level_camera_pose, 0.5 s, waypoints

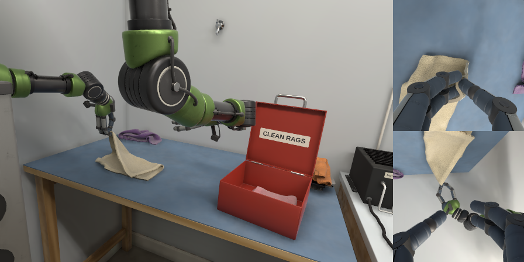R -47 187 806, -93 31 19, -21 0 -98, 34, tips 0 -26 145, 12 25 146, -12 25 146. L -348 277 949, -1 96 28, 23 -27 93, 0, tips 0 8 146, 12 -4 147, -12 -3 147. Base. Camera 397, 2 25 97, 100 -7 0
R488547451407531519479500402034t500500500i500500500m500500500 L413569487499596528523473593000t500500500i500500500m500500500 B500500500

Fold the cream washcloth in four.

Rt500499500i500501500 L423553490499596527516474595001t500473484i500520489m500521488
